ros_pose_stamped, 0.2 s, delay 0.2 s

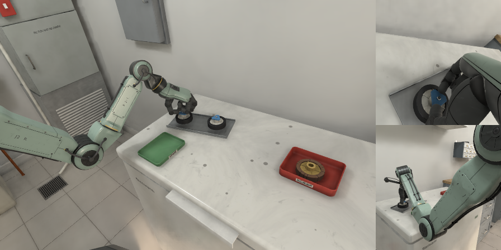R 621 -336 45, 5 4 -100, 40 -91 -1, 14, tips 23 33 129, 24 78 131, 8 54 76, -14 51 68. Camera -93 -689 547, 74 35 -58, 34 -93 -13
pose: {position: {x: 0.6208, y: -0.3361, z: 0.0448}, orientation: {x: -0.978, y: -0.206, z: -0.030, w: 0.012}}
gripper: {position: 0.0138}
thumb: {thumb_x: 0.0229, thumb_y: 0.0330, thumb_z: 0.1287}
index: {index_x: 0.0237, index_y: 0.0781, index_z: 0.1307}
middle: {middle_x: 0.0079, middle_y: 0.0537, middle_z: 0.0762}
ring: {ring_x: -0.0137, ring_y: 0.0513, ring_z: 0.0677}

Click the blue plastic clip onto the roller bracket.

pose: {position: {x: 0.6200, y: -0.3341, z: 0.0333}, orientation: {x: -0.978, y: -0.206, z: -0.027, w: 0.016}}
gripper: {position: 0.0000}
thumb: {thumb_x: 0.0228, thumb_y: 0.0402, thumb_z: 0.1259}
index: {index_x: 0.0252, index_y: 0.0675, index_z: 0.1271}
middle: {middle_x: 0.0079, middle_y: 0.0532, middle_z: 0.0769}
ring: {ring_x: -0.0137, ring_y: 0.0505, ring_z: 0.0681}
